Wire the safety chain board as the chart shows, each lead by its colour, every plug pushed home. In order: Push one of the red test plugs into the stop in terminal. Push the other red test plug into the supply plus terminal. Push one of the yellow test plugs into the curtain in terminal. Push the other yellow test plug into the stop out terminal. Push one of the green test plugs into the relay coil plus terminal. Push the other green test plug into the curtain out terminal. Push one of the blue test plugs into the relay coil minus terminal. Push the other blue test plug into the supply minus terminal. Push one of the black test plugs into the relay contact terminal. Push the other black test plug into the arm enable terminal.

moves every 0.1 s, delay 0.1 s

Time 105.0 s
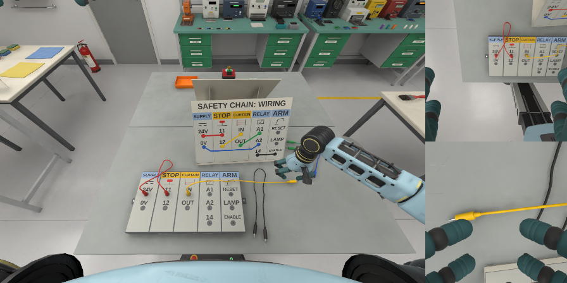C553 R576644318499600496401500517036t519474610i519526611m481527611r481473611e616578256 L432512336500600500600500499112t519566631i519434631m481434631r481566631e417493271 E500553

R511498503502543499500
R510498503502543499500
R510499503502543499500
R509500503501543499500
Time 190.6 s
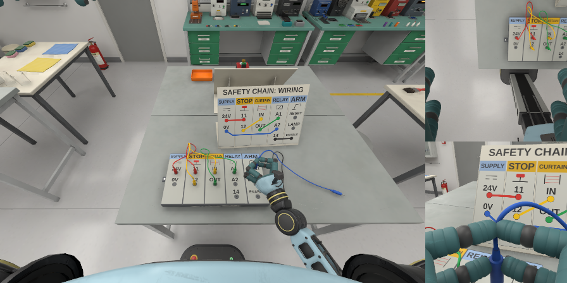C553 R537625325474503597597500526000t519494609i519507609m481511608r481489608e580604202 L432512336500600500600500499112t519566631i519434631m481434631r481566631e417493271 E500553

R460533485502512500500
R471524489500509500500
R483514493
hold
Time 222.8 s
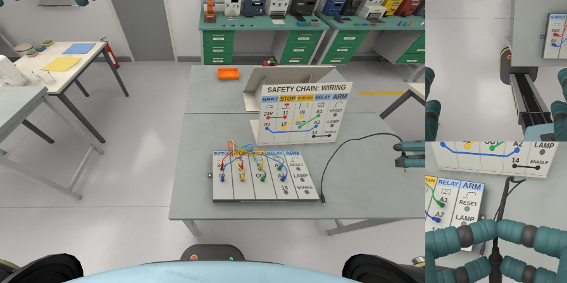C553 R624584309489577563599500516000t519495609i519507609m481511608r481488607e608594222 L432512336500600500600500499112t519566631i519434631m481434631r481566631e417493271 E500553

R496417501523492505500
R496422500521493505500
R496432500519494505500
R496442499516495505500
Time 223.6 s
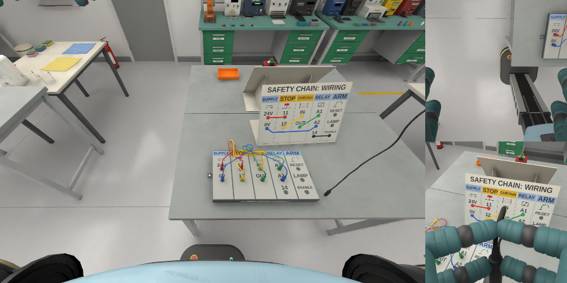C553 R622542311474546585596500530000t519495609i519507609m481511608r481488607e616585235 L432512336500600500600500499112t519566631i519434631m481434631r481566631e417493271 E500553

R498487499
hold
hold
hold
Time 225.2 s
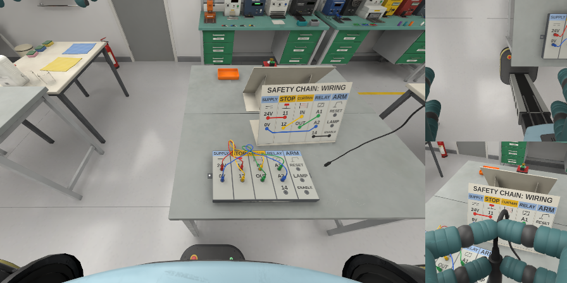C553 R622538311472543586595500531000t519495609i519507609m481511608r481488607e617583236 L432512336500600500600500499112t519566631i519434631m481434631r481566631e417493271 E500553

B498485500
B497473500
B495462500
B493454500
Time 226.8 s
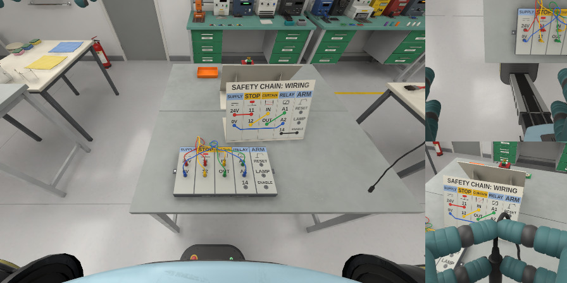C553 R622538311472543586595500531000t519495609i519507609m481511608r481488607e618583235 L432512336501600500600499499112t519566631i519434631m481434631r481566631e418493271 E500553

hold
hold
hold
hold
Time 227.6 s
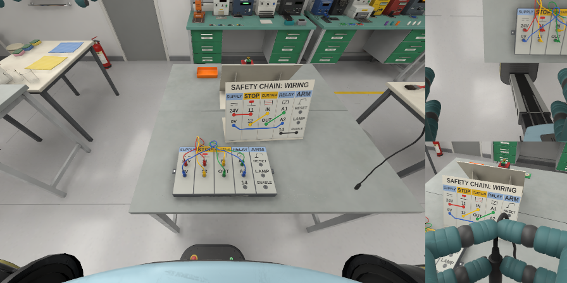C553 R622538311472543586595500531000t519495609i519507609m481511608r481488607e617583236 L432512336500600500600500499112t519566631i519434631m481434631r481566631e417493271 E500553

hold
hold
hold
hold
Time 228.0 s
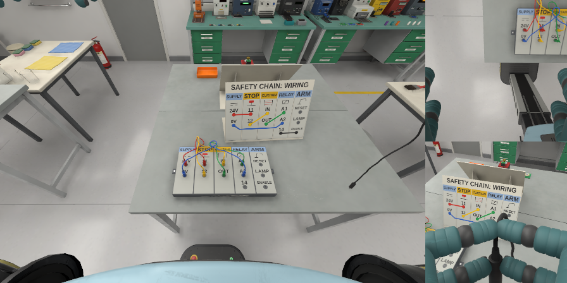C553 R622538311472543586595500531000t519495609i519507609m481511608r481488607e617583236 L432512336500600500600500499112t519566631i519434631m481434631r481566631e417493271 E500553

hold
hold
hold
hold
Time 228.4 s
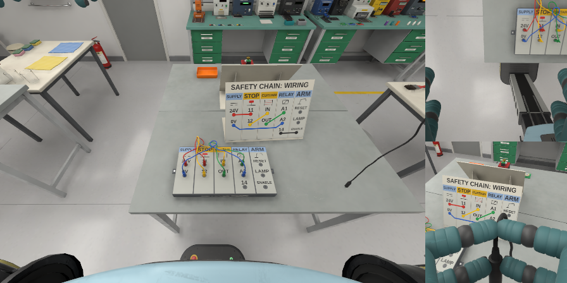C553 R622538311472543586595500531000t519495609i519507609m481511608r481488607e617583236 L432512336500600500600500499112t519566631i519434631m481434631r481566631e417493271 E500553

hold
hold
hold
hold
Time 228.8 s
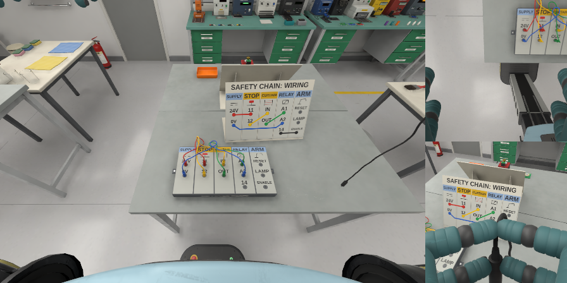C553 R622538311472543586595500531000t519495609i519507609m481511608r481488607e617583236 L432512336500600500600500499112t519566631i519434631m481434631r481566631e417493271 E500553

hold
hold
hold
hold
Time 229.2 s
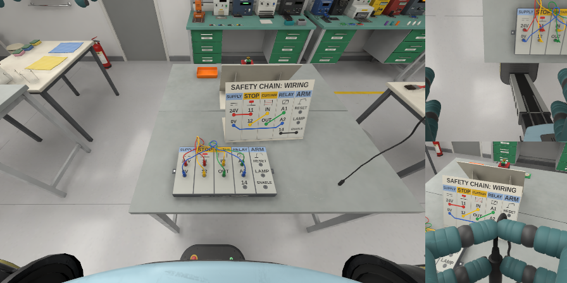C553 R622538311472543586595500531000t519495609i519507609m481511608r481488607e617583236 L432512336500600500600500499112t519566631i519434631m481434631r481566631e417493271 E500553

hold
hold
hold
hold
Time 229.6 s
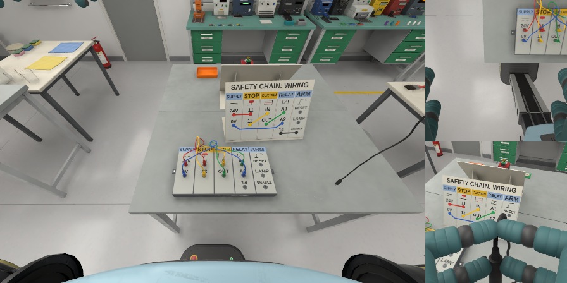C553 R622538311472543586595500531000t519495609i519507609m481511608r481488607e617583236 L432512336500600500600500499112t519566631i519434631m481434631r481566631e417493271 E500553

hold
hold
hold
hold
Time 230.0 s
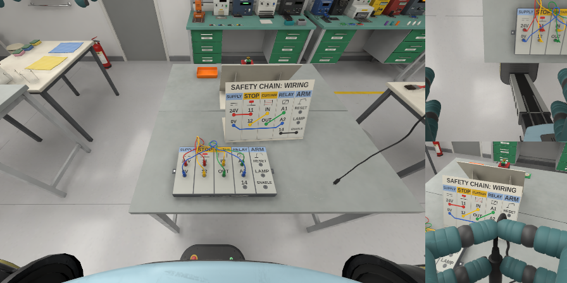C553 R622538311472543586595500531000t519495609i519507609m481511608r481488607e617583236 L432512336500600500600500499112t519566631i519434631m481434631r481566631e417493271 E500553

hold
hold
hold
hold
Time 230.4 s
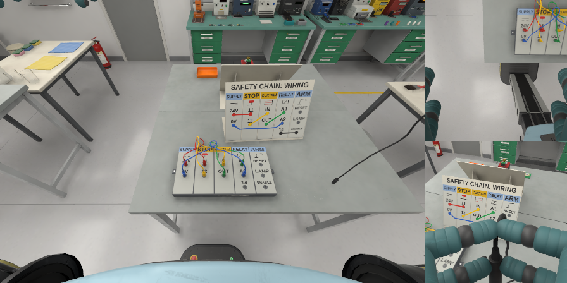C553 R622538311472543586595500531000t519495609i519507609m481511608r481488607e617583236 L432512336500600500600500499112t519566631i519434631m481434631r481566631e417493271 E500553

hold
hold
hold
hold
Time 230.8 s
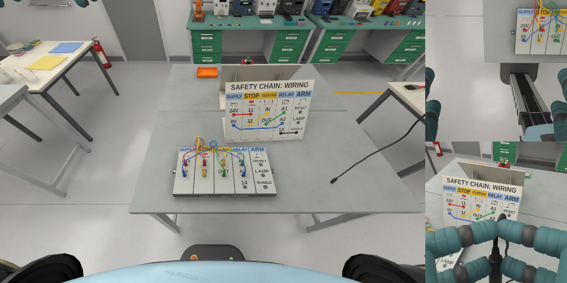C553 R622538311472543586595500531000t519495609i519507609m481511608r481488607e617583236 L432512336500600500600500499112t519566631i519434631m481434631r481566631e417493271 E500553

hold
hold
hold
hold
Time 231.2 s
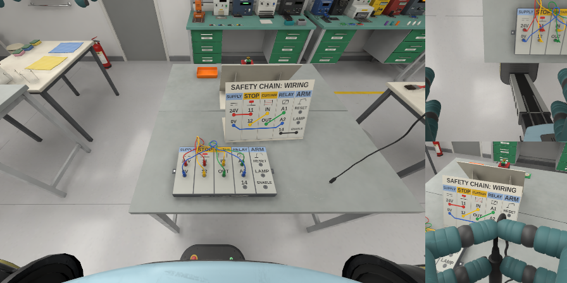C553 R622538311472543586595500531000t519495609i519507609m481511608r481488607e617583236 L432512336500600500600500499112t519566631i519434631m481434631r481566631e417493271 E500553

hold
hold
hold
hold
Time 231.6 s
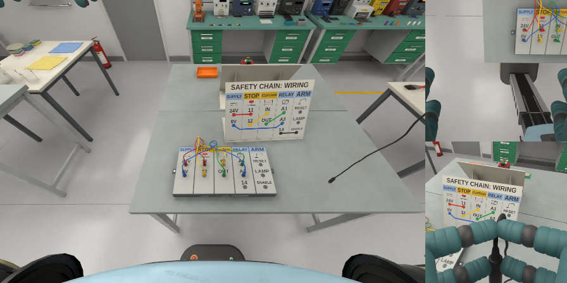C553 R622538311472543586595500531000t519495609i519507609m481511608r481488607e617583236 L432512336500600500600500499112t519566631i519434631m481434631r481566631e417493271 E500553

hold
hold
hold
hold
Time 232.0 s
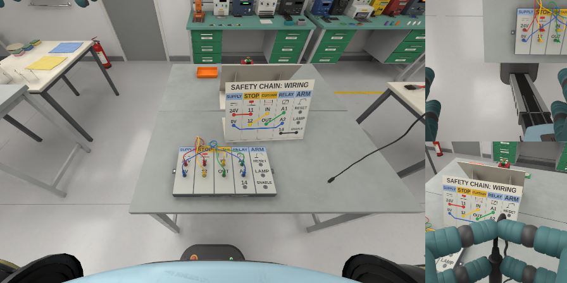C553 R622538311472543586595500531000t519495609i519507609m481511608r481488607e617583236 L432512336500600500600500499112t519566631i519434631m481434631r481566631e417493271 E500553

hold
hold
hold
hold
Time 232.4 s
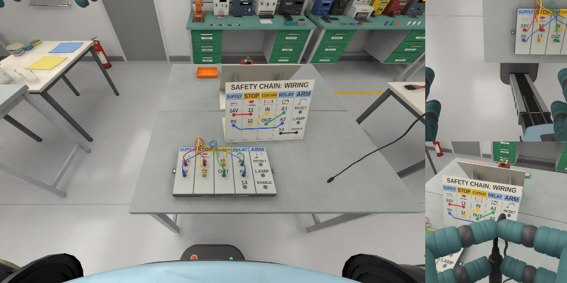C553 R622538311472543586595500531000t519495609i519507609m481511608r481488607e617583236 L432512336500600500600500499112t519566631i519434631m481434631r481566631e417493271 E500553

hold
hold
hold
hold
R499500504501499500500
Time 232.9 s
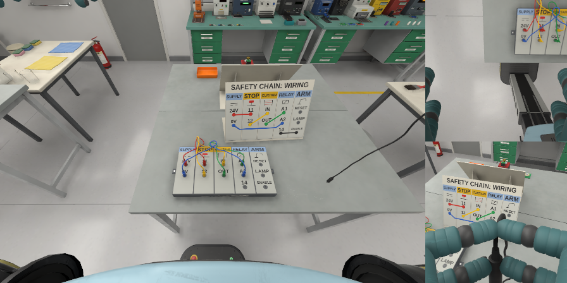C553 R622538311472543586595500531000t519495609i519507609m481511608r481488607e617583236 L432512336500600500600500499112t519566631i519434631m481434631r481566631e417493271 E500553

R499502511501498500500
R498505519501497500500
R497509525502496501500
R496515527502496501500
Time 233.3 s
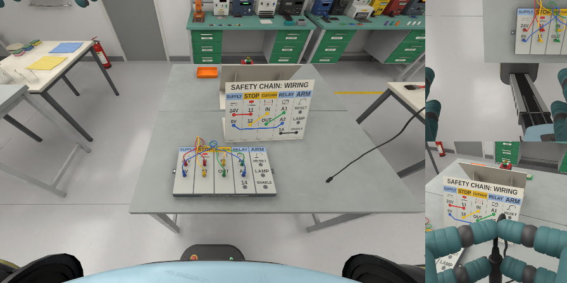C553 R622539315470542586594500533000t519495609i519507609m481511608r481488607e617582236 L432512336500600500600500499112t519566631i519434631m481434631r481566631e417493271 E500553

R494520525502496500500
R492525520502497500500
R488528515
R484531512
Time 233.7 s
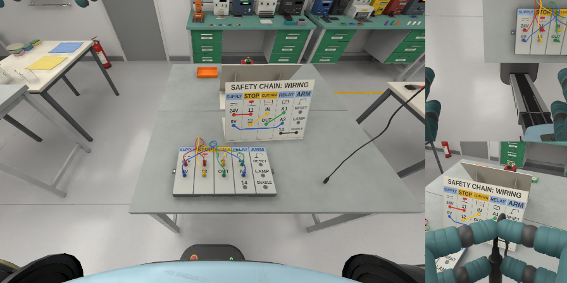C553 R620546323466540585593500537000t519495609i519507609m481511608r481488607e616584237 L432512336500600500600500499112t519566631i519434631m481434631r481566631e417493270 E500553

R480533513501500500500
R471538517502501501500
R461542523504502502500
R450545527506503502500
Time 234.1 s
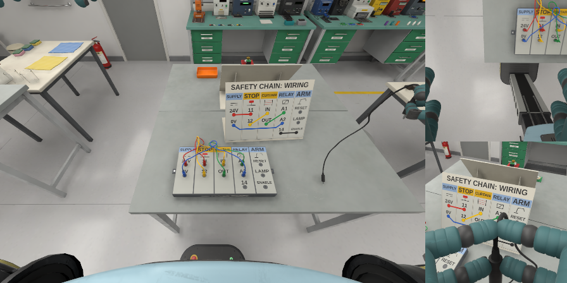C553 R614558329466539586593500537000t519495609i519507609m481511608r481488607e611592236 L432512336500600500600500499112t519566631i519434631m481434631r481566631e417493271 E500553

R442547530507504502500
R436547528508504503500
R433547524510504503500
R431548516511505504500e447530477
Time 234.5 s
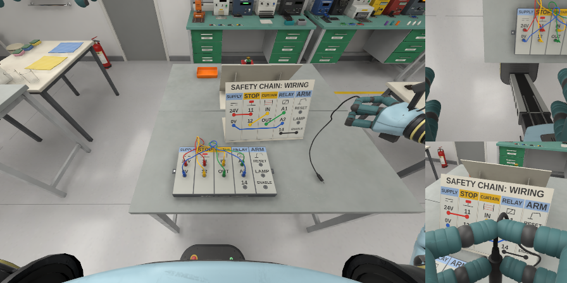C553 R596573339469531590595500532000t519495609i519507609m481511608r481488607e600603232 L432512336500600500600500499112t519566631i519434631m481434631r481566631e417493270 E500553

R430550507511505504500
R432552494511506504500
R435554483511506503500
R439555474511506503500
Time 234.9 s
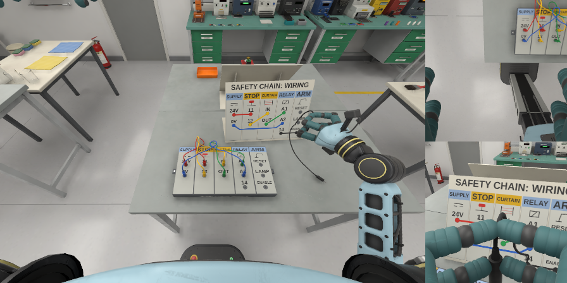C553 R574590342474519595596500527000t519495609i519507609m481510608r481488607e581612223 L432512336500600500600500499112t519566631i519434631m481434631r481566631e417493270 E500553

R443556468510505502500
R446558464509505502500
R449559462508505502500
R451561461506506502500
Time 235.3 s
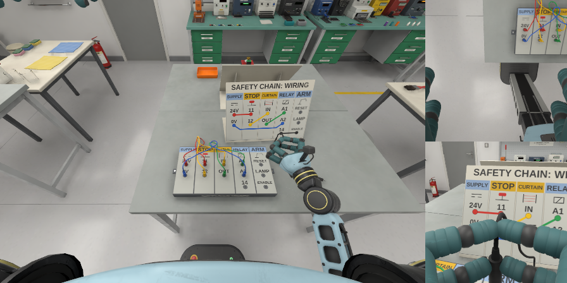C553 R555608333480507598598499521000t519495609i519507610m481510608r481488607e566609205 L432512336500600500600500499112t519566631i519434631m481434631r481566631e417493271 E500553

R453562462505506502500
R457557466504505501500
R462550471r500509495
R470539478502502500500
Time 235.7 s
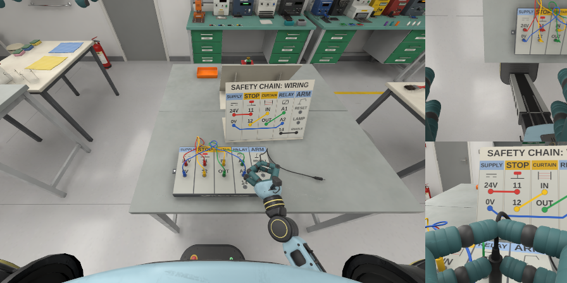C553 R540628322486501599599500514000t519495609i519507610m481510608r481488607e573604198 L432512337500600500600500499112t519566631i519434631m481434631r481566631e417493271 E500553

R478528485
R487516491501501500500t500507494i500489491
Rm500491493
hold
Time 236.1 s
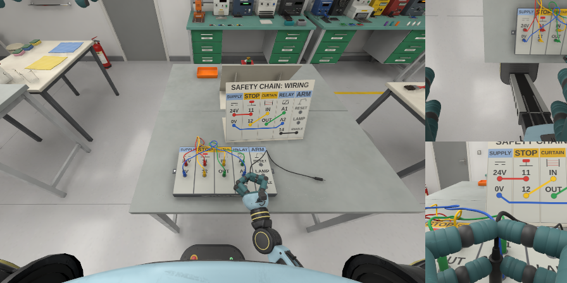C553 R533637317488500599599500512000t519495609i519507609m481511608r481489608e573606201 L432512336500600500600500499112t519566631i519434631m481434631r481566631e417493271 E500553

hold
R500500499
hold
R500502498t500509492i500485488m500487490r500512491
R501507497500500499500t500510491i500484486m500486488r500514489
R501512496m500485488
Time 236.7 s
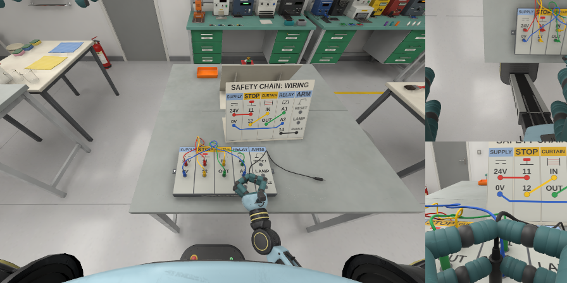C553 R533637317488500599599500512000t519495609i519507609m481511608r481489608e573606201 L432512336500600500600500499112t519566631i519434631m481434631r481566631e417493271 E500553

R502514495500500498500
R502514496i500484486
R501512497
R500510498
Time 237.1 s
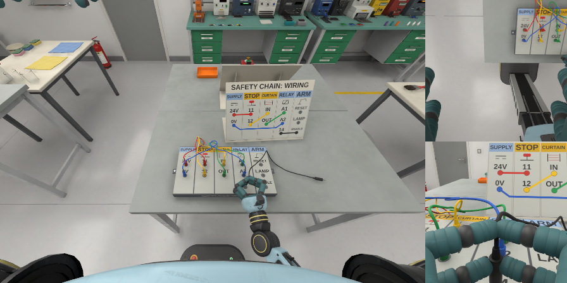C553 R533641316488500599599498512000t519495609i519507609m481510608r481489608e574606202 L432512336500600500600500499112t519566631i519434631m481434631r481566631e417493271 E500553

R500507498
R500506499
R500505499
R501505499
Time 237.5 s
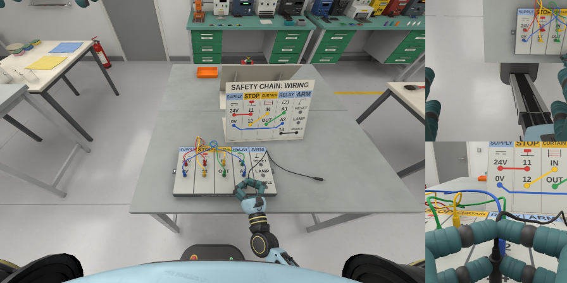C553 R533644315488500599599498512000t519495609i519507609m481510608r481489608e574607203 L432512336500600500600500499112t519566631i519434631m481434631r481566631e417493271 E500553

R501506499
R500507499
R500508499
R500509499
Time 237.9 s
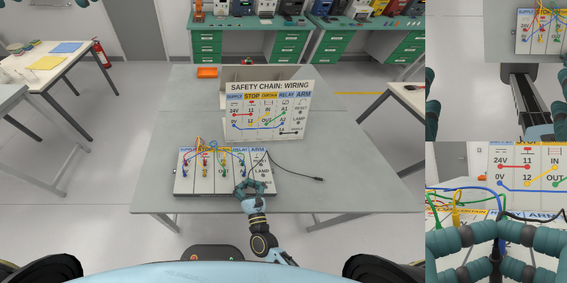C553 R533646316488500599599498512000t519495609i519507609m481510608r481489608e574608204 L432512337500600500600500499112t519566631i519434631m481434631r481566631e417493271 E500553

R501509499
R501510499
R501510499
R500508500
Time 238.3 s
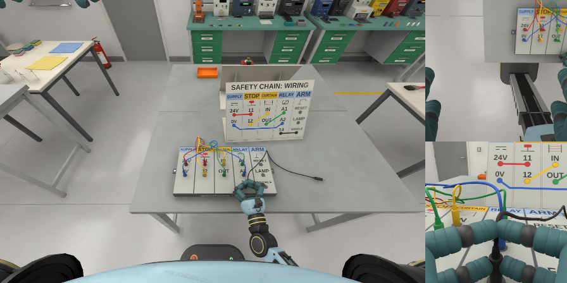C553 R533648316488500599599498512000t519495609i519507609m481510608r481489608e574608206 L432512337500600500600500499112t519566631i519434631m481434631r481566631e417493272 E500553

hold
hold
Rr500513490
R500506500t500509493i500486489m500489491r500509493
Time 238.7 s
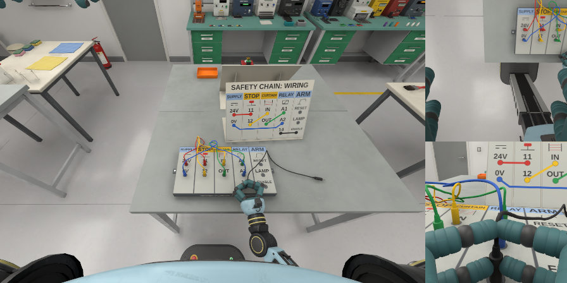C553 R533649316488500599599498512000t519495609i519507610m481510608r481490607e574608206 L432512337500600500600500499112t519566631i519434631m481434631r481566631e417493272 E500553

Rt500507495i500489492m500491494r500507496
Rt500505495i500491493m500493495r500505497
R500504500t500499498i500497496m500498498r500500499
R500502500t500489501i500509500m500508501r500491503
R500499500t500481502i500518502m500515503r500485504
R500495501i500519502m500517503r500484504
R500495498t500487500m500512502
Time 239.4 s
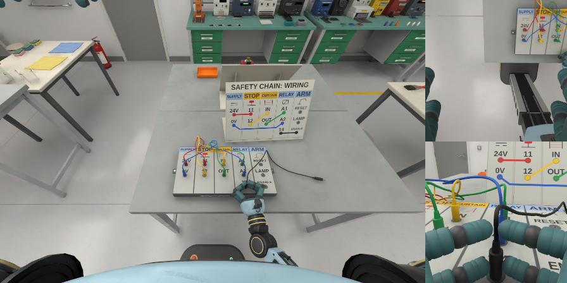C553 R533649315488501599599498512011t519486610i519513609m481515609r481484608e574608206 L432512337500600500600500499112t519566631i519434631m481434631r481566631e417493271 E500553

R501496494t500494500i500507500m500505501r500495501
R501495490
R502492487
R502484484
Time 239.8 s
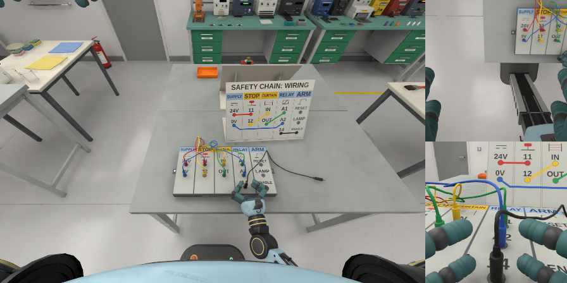C553 R533648314488500599599498512036t519474611i519526611m481526611r481474611e574607204 L432512336500600500600500499112t519566631i519434631m481434631r481566631e417493271 E500553

R505475481499499500500
R514465481496496499500
R524462483491492499500
R533473492483486496500
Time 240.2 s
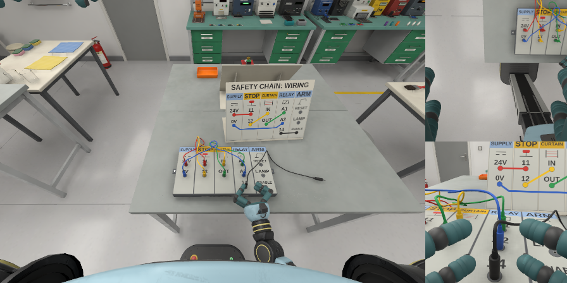C553 R535641309487502599599498513037t519473611i519526611m481526611r481474611e577602197 L432512336500600500600500499112t519566631i519434631m481434631r481566631e417493271 E500553

R538489502476482494500
R540502511471479491500e504491493
R540509515468478489500e503506508
R543514517467478486500e518514528
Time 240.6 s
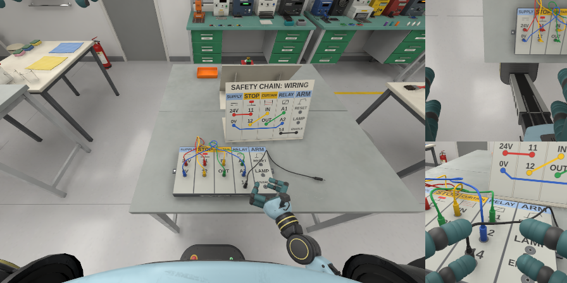C553 R546636309470526592595498531037t519473611i519526611m481526611r481474611e584593191 L432512337500600500600500499112t519566631i519434631m481434631r481566631e417493271 E500553

R546516518467479483500
R550516520468479481500
R553514522470479479500
R556511523472478477500
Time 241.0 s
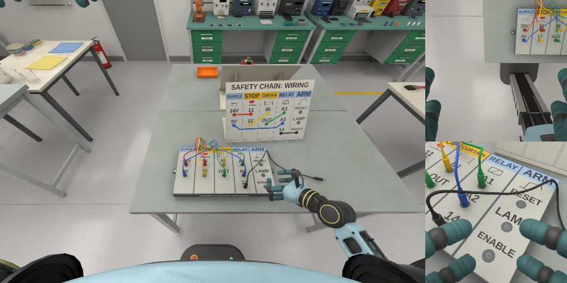C553 R559642314457561566583499555037t519473611i519526611m481526611r481474611e594597203 L432512337500600500600500499112t519566631i519434631m481434631r481566631e417493271 E500553

R558508523473478475500
R563504522475477474500
R567501520477477473500
R572498517480476472500
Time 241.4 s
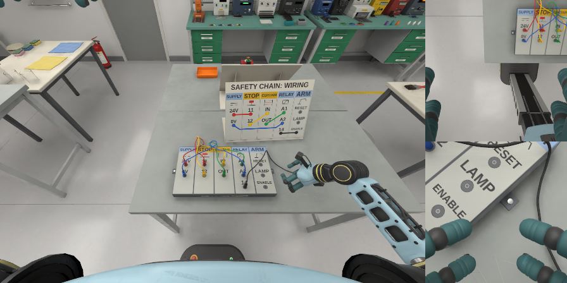C553 R577647321464587533566499575037t519473611i519526611m481526611r481474611e610592228 L432512336500600500600500499112t519566631i519434631m481434631r481566631e417493270 E500553

R575496514483475471500
R571495510486476473500
R562495506489478477500
R546500503494483484500
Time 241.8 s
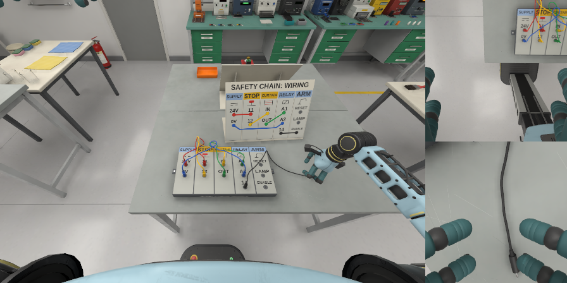C553 R601647325487599507543500591037t519473611i519526611m481526611r481474611e615585246 L432512336500600500600500499112t519566631i519434631m481434631r481566631e417493270 E500553

R531505501497487491500
R517506500
R507504499500496498500
hold
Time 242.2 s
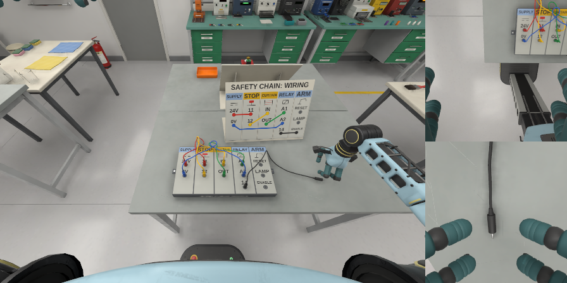C553 R615647326500600499527501596037t519473611i519526611m481526611r481474611e615582250 L432512336500600500600500499112t519566631i519434631m481434631r481566631e416493270 E500553

hold
hold
R498507498t500503498i500496498m500497498r500503498
R497515498m500492498
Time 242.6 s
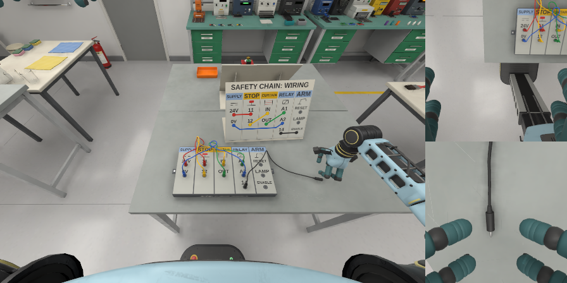C553 R615648326500600500526500597037t519473611i519526611m481526611r481474611e615582250 L432512336500600500600500499112t519566631i519434631m481434631r481566631e417493270 E500553

R495524496500499500500t500503498m500495498
R493530495t500504499i500495499r500504499
R492535494501498500500t500505500i500495500m500497499r500505500
R493536495t500501500i500499500m500499500r500501500
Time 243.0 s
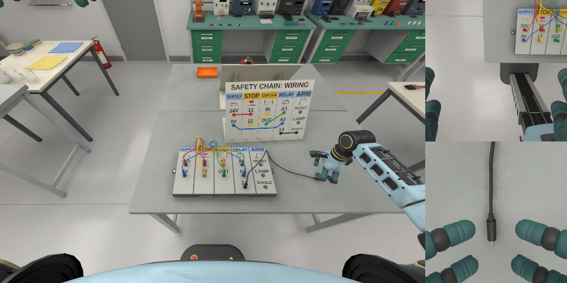C553 R614654326500600499525501597029t519477609i519522609m481521609r481477609e614585250 L432512336500600500600500499112t519566631i519434631m481434631r481566631e417493270 E500553

R495532496t500503499i500496498m500494498r500505498
R497526497t500501500i500499500m500499500r500501500
R498518498t500504499i500495498m500496498r500505498
R499512499t500506497i500492496m500493496r500508496
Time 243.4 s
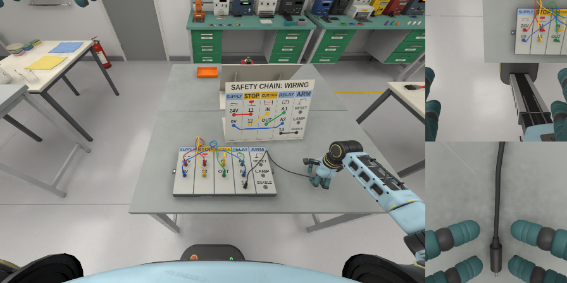C553 R612665325500600500524500597022t519480608i519518608m481517608r481481608e611589251 L432512336500600500600500499112t519566631i519434631m481434631r481566631e417493270 E500553

Rt500500501i500501501m500501501r500500501
Ri500503502
Rt500497502
hold
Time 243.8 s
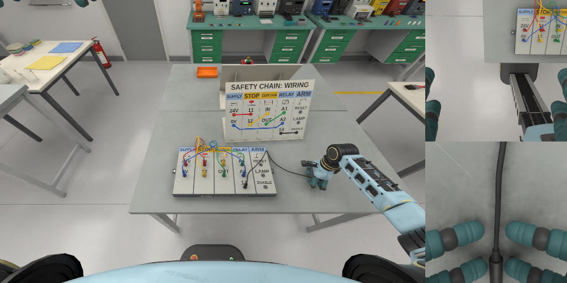C553 R612669325500600500524500597017t519483608i519516608m481516608r481484608e610590251 L432512336500600500600500499112t519566631i519434631m481434631r481566631e417493270 E500553

hold
Rt500504500i500495500m500495500r500505500
R499501499
Rt500505500
Rt500504500i500495500m500495500r500505500
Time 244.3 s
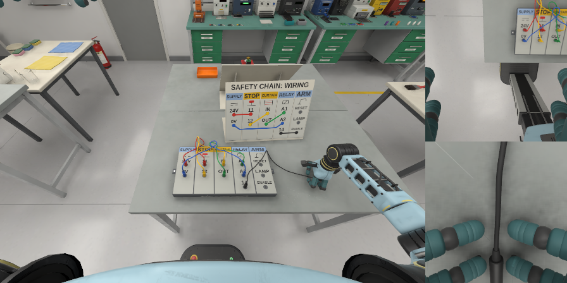C553 R612669325500600500524500597015t519484609i519515609m481515609r481485609e610590251 L432512336500600500600500499112t519566631i519434631m481434631r481566631e417493270 E500553

R500501499t500504501i500496501m500495501r500504501
R500502499t500504501i500496501m500501501r500499501
Rt500505500i500495500
Rt500505500i500495500
